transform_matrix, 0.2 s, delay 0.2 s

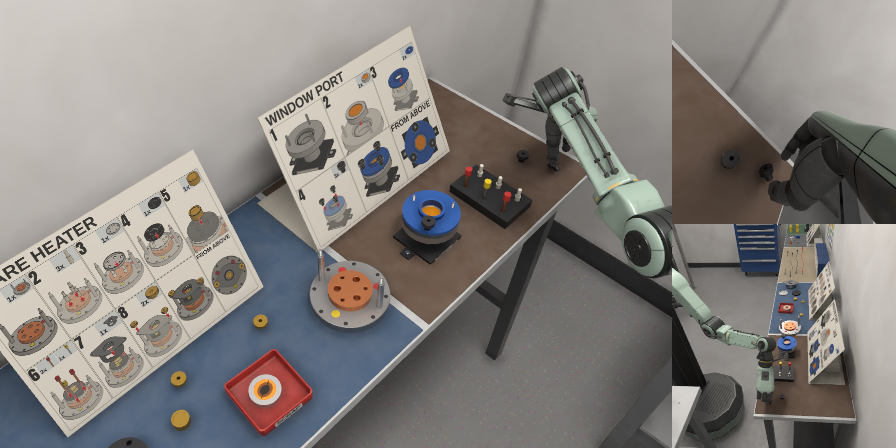R 706 -271 935, -13 -4 -99, 31 -95 -1, 22, tips 19 27 148, 20 85 150, 8 52 89, -14 49 80. Camera 90 686 1899, 55 -34 -76, -53 -85 0
matrix: 0.940 0.313 -0.133 0.706 0.311 -0.950 -0.038 -0.271 -0.138 -0.006 -0.990 0.935; gripper: 0.022; thumb: 0.019 0.027 0.148; index: 0.020 0.085 0.150; middle: 0.008 0.052 0.089; ring: -0.014 0.049 0.080

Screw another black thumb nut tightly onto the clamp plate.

matrix: 0.966 0.135 -0.222 0.715 0.131 -0.991 -0.031 -0.271 -0.224 0.001 -0.975 0.928; thumb: 0.019 0.028 0.148; index: 0.019 0.085 0.150; middle: 0.008 0.052 0.090
